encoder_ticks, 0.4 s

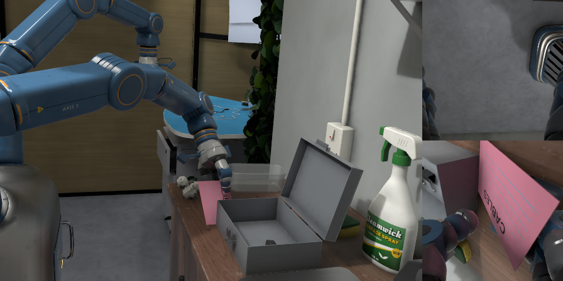R joints -38 88 -2 39 -49 88 -44, 548 96 61, 18 -61 -77, -7 78 -63, 26, tips 0 -25 116, 15 24 117, -15 24 117. L joints 32 32 -15 60 -6 74 47, 420 590 214, 0 0 -100, 0 -100 0, 115, tips 0 72 116, 15 -71 117, -15 -71 117. Torso joints 142. Camera 261 -894 449, 24 94 -26, 97 -24 5
1615,3048,2022,2497,1494,3046,1545,26,0,-25,116,15,24,117,-15,24,117,2417,2417,1874,2731,1976,2894,2578,115,0,72,116,15,-71,117,-15,-71,117,142

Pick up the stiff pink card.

1611,3062,2013,2490,1489,3054,1554,12,0,-17,116,15,16,118,-15,16,118,2417,2418,1874,2730,1976,2894,2578,115,0,72,116,15,-71,117,-15,-71,117,142
